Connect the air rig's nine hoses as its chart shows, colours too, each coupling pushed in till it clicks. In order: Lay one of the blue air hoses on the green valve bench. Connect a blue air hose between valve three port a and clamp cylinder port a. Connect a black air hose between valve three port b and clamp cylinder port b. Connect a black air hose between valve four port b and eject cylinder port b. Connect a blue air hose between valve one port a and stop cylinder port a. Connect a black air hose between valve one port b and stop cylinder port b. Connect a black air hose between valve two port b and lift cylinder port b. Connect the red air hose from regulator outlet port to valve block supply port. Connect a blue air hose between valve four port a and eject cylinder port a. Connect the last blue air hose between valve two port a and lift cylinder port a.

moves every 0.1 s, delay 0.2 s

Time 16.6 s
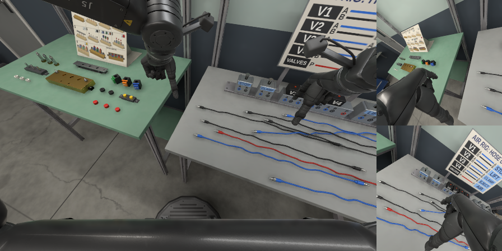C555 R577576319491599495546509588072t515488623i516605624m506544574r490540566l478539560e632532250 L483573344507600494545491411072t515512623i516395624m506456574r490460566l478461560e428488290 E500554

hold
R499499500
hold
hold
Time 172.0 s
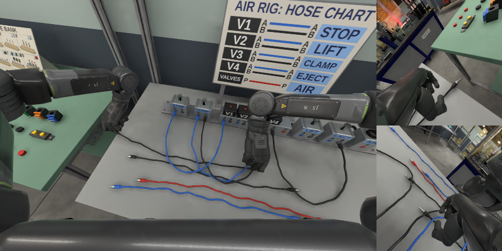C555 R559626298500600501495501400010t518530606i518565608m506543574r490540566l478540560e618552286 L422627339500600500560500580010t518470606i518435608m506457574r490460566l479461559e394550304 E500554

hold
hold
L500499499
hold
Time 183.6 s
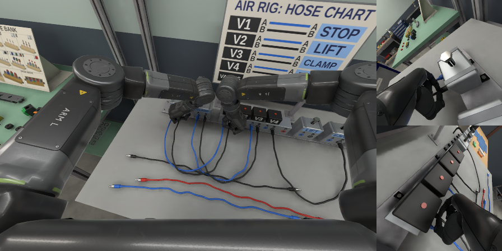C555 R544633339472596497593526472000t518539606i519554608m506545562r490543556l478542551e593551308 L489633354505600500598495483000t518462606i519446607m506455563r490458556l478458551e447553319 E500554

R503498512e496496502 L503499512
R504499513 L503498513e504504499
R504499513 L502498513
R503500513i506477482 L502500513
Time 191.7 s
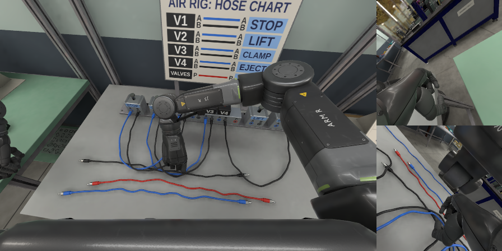C555 R492626299500600500518500402009t518530607i518564608m506543574r490541566l479539560e557556318 L345626295500600500496500600010t518471606i517435608m506457574r490459566l479461560e362550252 E500554

B491439473
B492446476
B494455481
B495464485
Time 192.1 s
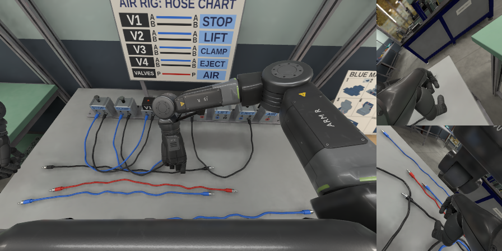C555 R491626299500600500518500402009t518530607i518564608m506543574r490541566l479539560e555556318 L344626296500600500496500600010t518471606i517435608m506457574r490459566l479461560e361550252 E500554

B497474489
B498486494
hold
hold
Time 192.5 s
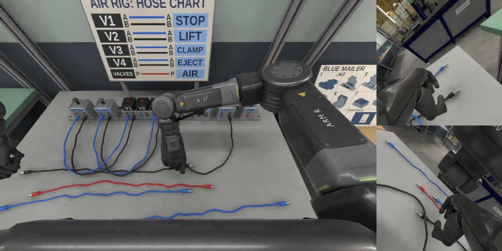C555 R491626299500600500518500402009t518530607i518564608m506543574r490541566l479539560e554556318 L344626296499600500496500600010t518471606i517435608m506457574r490459566l479461560e361550253 E500554

hold
hold
hold
hold
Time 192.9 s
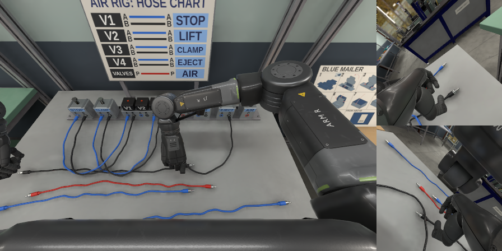C555 R492626299501600500518500402009t518530607i518564608m506543574r490541566l479539560e557556318 L345627296500600500496500600010t518471606i517435608m506457574r490459566l479461560e363550252 E500554

hold
hold
hold
R498505499 L501505500500499500500
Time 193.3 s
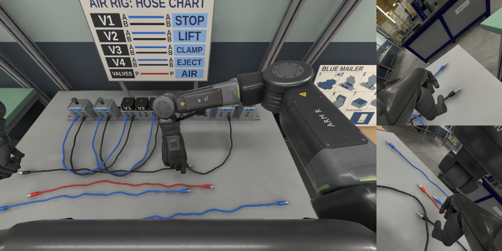C555 R492626299500600500518500402009t518530607i518564608m506543574r490541566l479539560e556556318 L345626296500600500496500600010t518471606i517435608m506457574r490459566l479461560e362550252 E500554

R495511498500501500500 L502512500500498500500
R493516497 L503516499500498500500
R493517497 L503516499500498500500
R495517498 L502515499500498500500
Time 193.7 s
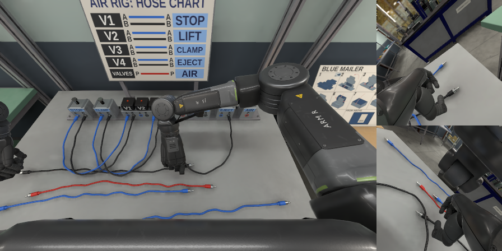C555 R490630299500600500517500402009t518530607i518564608m506543574r490541566l479539560e554558318 L345631296500600500494500600010t518471606i517435608m506457574r490459566l479461560e363551254 E500554

R497517498500501501500 L501515499500498500500
R499517499 L502514499
R501517499 L502513500500499500500
R506514500 L502511500
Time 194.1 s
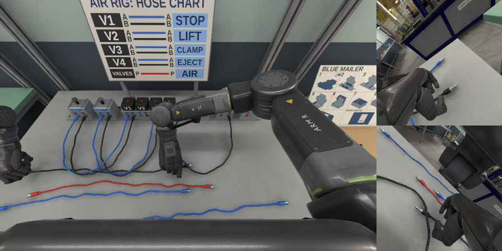C555 R488637299500600500516500401009t518530607i518564608m506543574r490541566l479539560e552563317 L346637296500600500492500600010t518471606i517435608m506457574r490459566l479461560e363552257 E500554

R510510501 L501508500
R513507502 L501507499
R513505501 L501506499
R509502500
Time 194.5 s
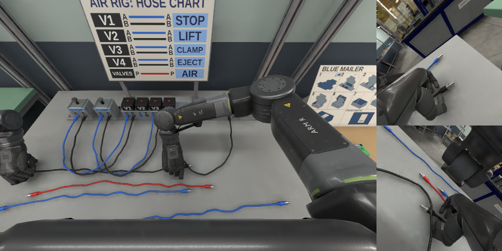C555 R491642299500600500516500401009t518530607i518564608m506543574r490541566l479539560e554565317 L346641296500600500491500600010t518471606i517435608m506457574r490459566l479461560e364553259 E500554

R505500500
hold
hold
hold
Rt500505500i500496501 Lt500496500i501504500
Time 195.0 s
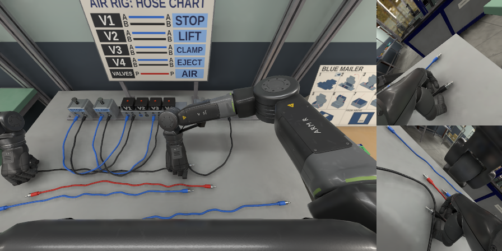C555 R493642299500600500517500401009t517530606i518564607m506543574r490541566l479539560e555565317 L346642296500600499491501600010t518471606i518436607m506457574r490459566l479461560e364553260 E500554

hold
Ri500495501 Li501504500
Ri500495500 L501500500t500497500i500504500
Ri501495500 Li500504501
R501501500t501502500i501495500 Lt500498500i500504501
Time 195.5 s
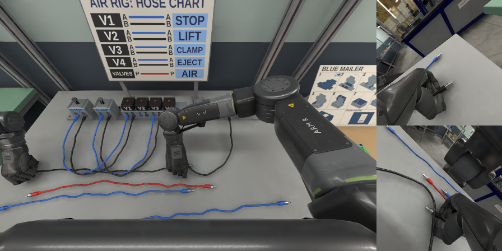C555 R493642299500600500517500401002t517534607i518558608m506543574r490541566l479539560e555565317 L346642296500600500491500600002t518466606i519441607m506457574r490459566l479461560e364553260 E500554

Rt501503500i501495500 Lt500498500i500504501
Rt501500500i499500500 L501500500501499500500t500502500i500500501
Rt501508495i501492495m500500499r500500498l500500498 Lt501493496i501507496m500500498r500500499l500500498
Rt502517489i503484489m500500497r500500497l500500497 Lt502484490i503514490m500500497r500500497
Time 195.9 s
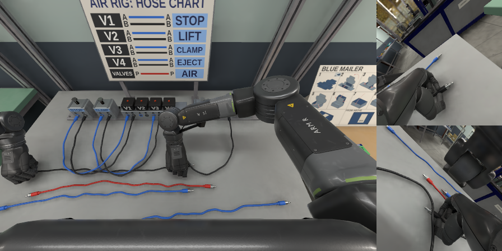C555 R493642299500600500516500401000t517535607i519555608m506543574r490541566l479539560e555565317 L346642296500600500491500600000t517465606i519444608m506457574r490459566l479461560e364553260 E500554

Rt503523484i505479484l501500497 Lt503478485i504519485m500500497l501500497
Ri504480486m500500497r500500497l501501497 Lt503479487i504519487m500500497r500500497
R498499499m500500497r500500497 L501497500m500500497r500500497l501499497
R492498498t503522486i504480486m500500497l500500498 L501495499m500500497
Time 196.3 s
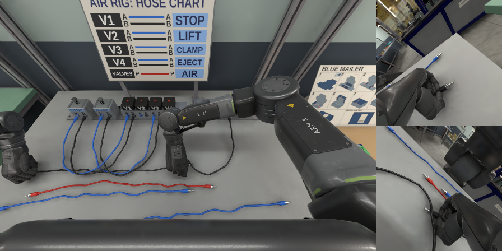C555 R493642299500600500517500401000t518537605i519553606m507543571r490540563l479539557e556565317 L346642296500600500490500600000t518462604i520446605m506457571r490459563l479461557e364553259 E500554

R483496496m500500497r500500497l500500498 L501491499t503479487i504520487m500500497r500500497l500500498
R475493495t503523485m500500497l500500498 L501488499t503479486i504520486m500500497r500500497l500500498
R476485495i504479484m500500497r500501497l500501498e479505498 L501482500
R484474496e491508498 L501476500t503478485i505521485m500500497r500499497l500499498
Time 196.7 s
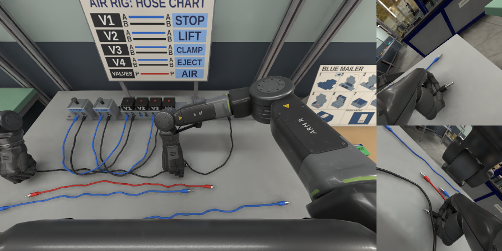C555 R487641298500600500517500401000t518537606i519553607m507544567r490540560l479540554e550566317 L346640296500600500490500600000t518462605i519446607m507457567r490459559l479460554e364553258 E500554

R493467498i505479484m500500497r500501498l500501498e500505499 L502472499
R498467499 L503470499
R500475500m500501498r499501498 L503476499t503477485m500499498r499499499l500499498
R500487499
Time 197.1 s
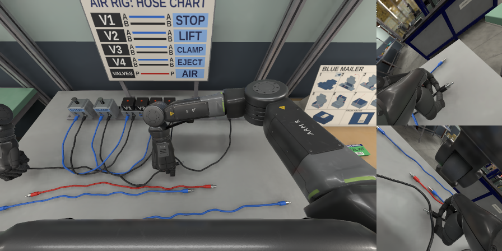C555 R482631298500600500517500401000t518537606i519553607m507544564r490541557l478541552e549567316 L346630296500600500490500600000t518462605i519446607m507457564r490459557l479459552e363551254 E500554

Rm500501499l500501499 L501496499
hold
R501499500
hold
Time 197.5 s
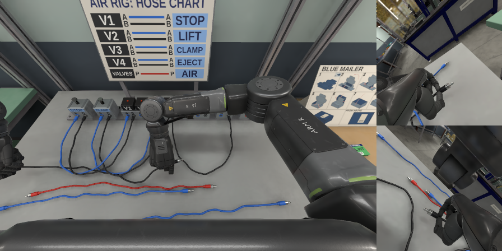C555 R482627297500600500517500401000t518537606i519553607m507545563r490542556l478542551e549565317 L346628296500600500490500600000t518462606i519446607m507456563r490458556l478458551e362551252 E500554

hold
L502498500
R502499500
L502498500
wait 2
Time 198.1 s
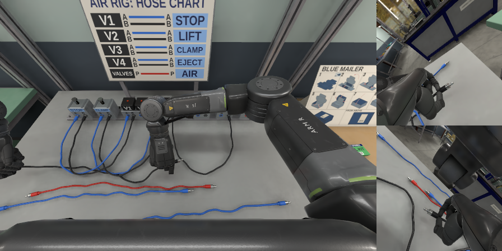C555 R482627298500600500516500401000t517537606i519553607m507545562r490542556l478542551e550565317 L347627296500600500490500600000t518462606i519446607m507456563r490458556l478458551e362551253 E500554

hold
R509488492502501498500 L503487494501503503500
R519477484504502495500 L505476487502506505500
R530468475505502493500 L512468479504510508500
R536468469505501492500 L520468473505513509500
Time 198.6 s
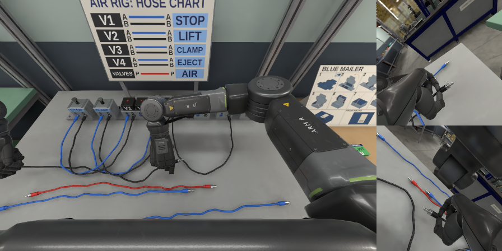C555 R484625296502600501516501401000t517537606i519553607m507545562r490542556l478542551e552562317 L347625295498600501493499600000t518462606i519446607m507456563r490458556l478458551e362551247 E500554

R540474467505497491500 L532473472505515509500
R540481471504493491500 L542480475505517508500
R536489486503490492500 L550488490504519506500
R530492504503487494500 L554493506503520505500
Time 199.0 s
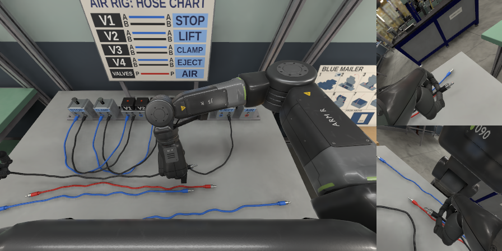C555 R498614285512599509517507402000t517537606i519553607m507545562r490542556l478542551e559553319 L355614286488599509511492599000t518462606i519446607m507456563r490458556l478458551e361553231 E500554

R525495521503485496500 L555496523503519503500
R520497530503484497500 L553497532503518502500
R517498536503484498500 L549498537503517501500
R515498538503485499500 L547498539502516501500
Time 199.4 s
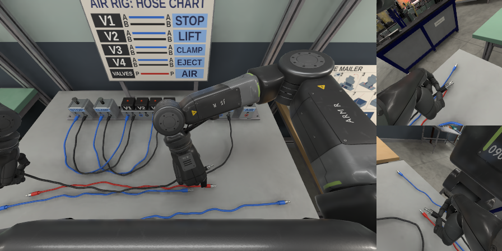C555 R509611288517597516535509407000t517537606i519553607m507545562r490542556l478542551e562549318 L375611289484597518536488593000t518462606i519446607m507456563r490458556l478458551e361551239 E500554

R513498540504485499500 L546499540502516500500
R512499540504484500500 L546498540502516500500
R512500540503483500500e505485499 L545499540502516499500
R512500539502482501500e504481498 L546500540502517499500e521494554
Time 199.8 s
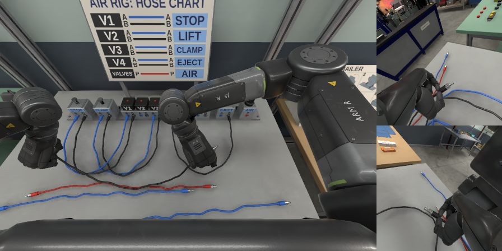C555 R514611302514596523553512416000t517537606i519553607m507545562r490542556l478542551e565546318 L393611304487596524555486582000t518462606i519446607m507456563r490458556l478458551e364549261 E500554

R511501537502482501500e505485498 L547502537502519499500e524487552
R510501535501480502500e507490497 L548501536501520498500e530477550
R510506531500480503500e504488498 L546505531500521498500e530484543
R508506527499479503500e506487498 L543505528499521498500e529491536
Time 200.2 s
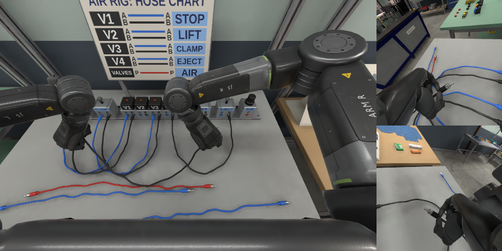C555 R518611318507596528571515432000t517537606i519553607m507545562r490542556l478542551e568541317 L411611319495596529573484567000t518462606i519446607m507456563r490458556l478458551e374544282 E500554

R506507522498479503500e505493498 L540507522498521497500e525498530
R505509517497479503500 L538509518497520497500e523501526
R504510514496480502500 L535510514496520497500
R503512513495480502500 L534511512495521498500
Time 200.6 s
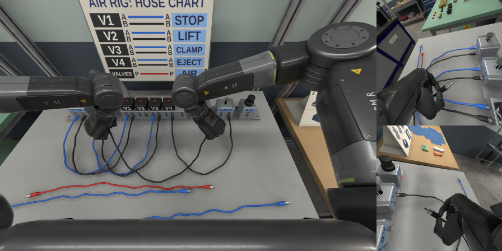C555 R520614328495596526587517454000t517538606i519553607m507545562r490542556l478542551e570538316 L427614329505596526588483544000t518462606i519446607m507456563r490458556l478458551e385542295 E500554

R502515513494480502500 L533514513493520498500
R501518514493481502500 L532518515492519498500
R500522516491482502500 L529522517491517498500
R498525519489485502500 L524526518490516498500
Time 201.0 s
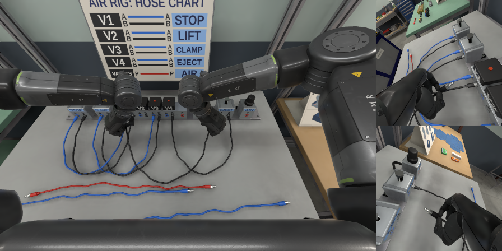C555 R521620333487598516596517477000t518538606i519553607m507545562r490542556l478542551e571541316 L440620334514598516596483521000t518462606i519446607m507456563r490458556l478458551e394544303 E500554

R497525518490489502500 L517526518490512498500
R497522515491493501500 L511522515491508499500
R498514508e495516501 L506513508494504500500
R500505502498499500500
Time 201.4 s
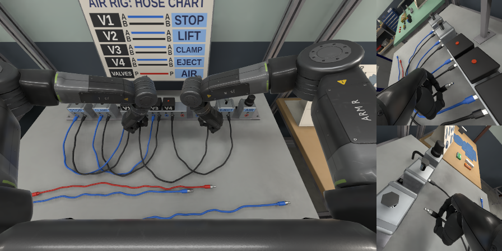C555 R520630340482598498598517493000t518538606i519553607m507545562r490542556l478542551e568547316 L449631341517598497598483504000t518462606i519446608m507456563r490458556l478458551e403550309 E500554

hold
L500498499
hold
R500499500
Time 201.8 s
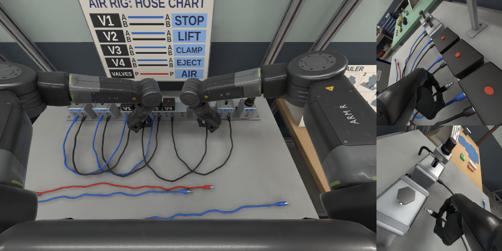C555 R519632341483598496598517494000t518538606i519553607m507545562r490542556l478542551e568550317 L450632341517598495599483503000t518462606i519446608m507456563r490458556l478458551e404551310 E500554

hold
L500499500
hold
hold
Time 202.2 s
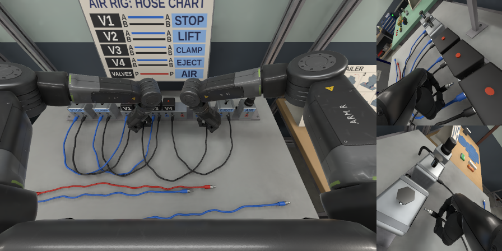C555 R519632341482598496598517494000t518538606i519553607m507545562r490542556l478542551e568550317 L450632342517598495598483503000t518462606i519446608m507456563r490458556l478458551e404551310 E500554

hold
R500500503 L501501502497497499500
R499502507500501500500 L501503506494494499500
R499502509 L501503508494495499500
R500501508 L501502508
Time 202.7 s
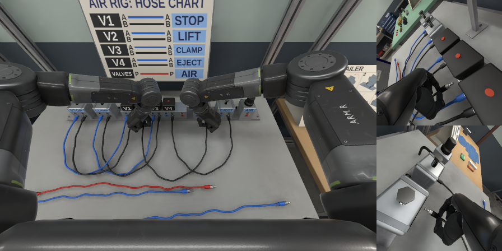C555 R519633342482598496598517494000t518538606i519553607m507545562r490542556l478542551e567551317 L450633343518598493598482506000t518462606i519446608m507456563r490458556l478458551e406552310 E500554

R501499508 L501500507
R501498507 L501499507
R501498507 L501498507
R501498507 L500498508
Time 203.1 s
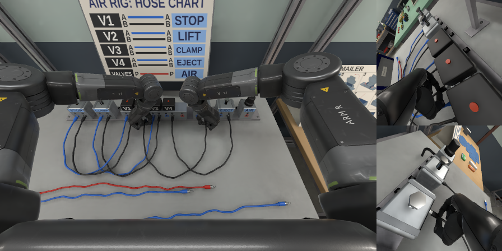C555 R519633345483598496598517493000t517538606i519553607m507545562r490542556l478542551e566551317 L450634346519598489598482510000t518462606i519446608m507456563r490458556l478458551e408553311 E500554

R501499507 L500498508
hold
Lt504477484i505522483m500499500r500499499
hold
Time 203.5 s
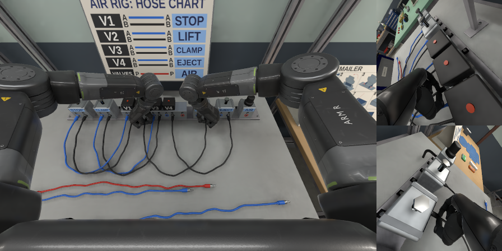C555 R519633348483598496598517493000t517538606i519553607m507545562r490542556l478542551e565552319 L450634348519598489598482510000t516462606i519446608m507456563r490458556l478458551e409553313 E500554

hold
R501500506
R501499507
hold
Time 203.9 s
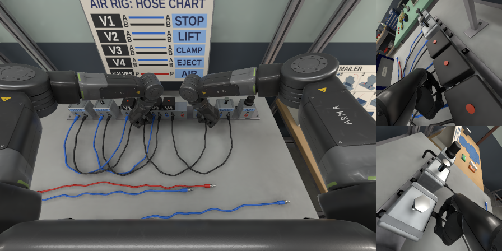C555 R519633348483598496598517493000t517538606i519553607m507545562r490542556l478542551e565552318 L450634348519598489598482510000t516461606i519445608m507455563r490457555l478458550e409553313 E500554

R501499505
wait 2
L499498500
L498498493
L498499488
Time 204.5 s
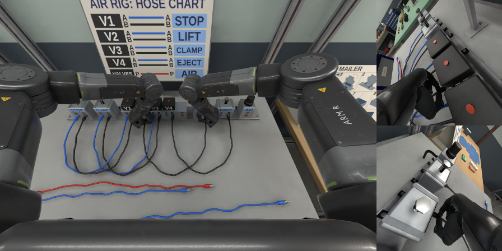C555 R519633348482598496598517493000t517538606i519553607m507545562r490542556l478542551e565552318 L450634347519598490598482510000t516461606i519446608m507455563r490457555l478458550e408553313 E500554

L499500487
L500499491
hold
hold
